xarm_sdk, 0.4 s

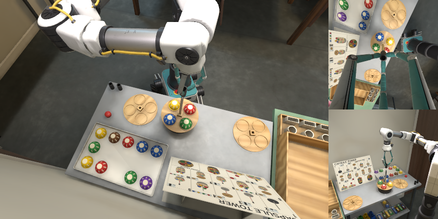R 455 -172 310, -2 -1 -100, -76 65 1, 18, tips 0 -15 199, 15 7 199, -12 7 199. Base. Camera 764 -328 879, -40 10 -91, 27 96 -1
arm.set_servo_cartesian([454.6, -172.1, 309.8, 179.3, -1.1, -130.5])
arm.set_gripper_position(87)
arm.move_thumb(0.0, -15.4, 198.9)
arm.move_index(14.5, 7.4, 198.9)
arm.move_middle(-12.2, 7.4, 199.2)
base.move(0.0, 0.0, 0.0)

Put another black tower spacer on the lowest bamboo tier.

arm.set_servo_cartesian([454.6, -173.0, 281.5, 179.2, -1.8, -130.0])
arm.set_gripper_position(11)
arm.move_thumb(0.0, -8.9, 196.9)
arm.move_index(4.7, 2.2, 195.8)
arm.move_middle(-2.6, 2.4, 195.4)
base.move(0.0, 0.1, 0.0)
